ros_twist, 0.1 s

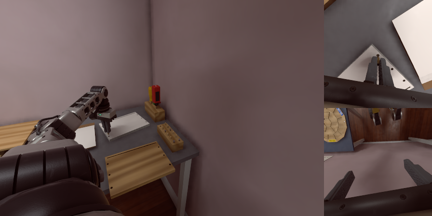R 341 -158 1297, 0 0 -100, 0 100 0, 110. L 225 723 816, 0 0 -100, -56 83 0, 6. Base. Head 53 27. Camera 95 73 1247, 54 71 -45, 80 -60 0

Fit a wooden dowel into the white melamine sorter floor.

right_twist: {linear: {x: 0.000, y: 0.000, z: 0.000}, angular: {x: 0.00, y: 0.00, z: 0.00}}
right_gripper: {position: 0.110}
left_twist: {linear: {x: 0.003, y: -0.003, z: -0.056}, angular: {x: 0.00, y: 0.00, z: 0.00}}
left_gripper: {position: 0.000}
cmd_vel: {linear: {x: 0.000, y: 0.000}, angular: {z: 0.00}}
head: {pan: 0.00, tilt: 0.00}
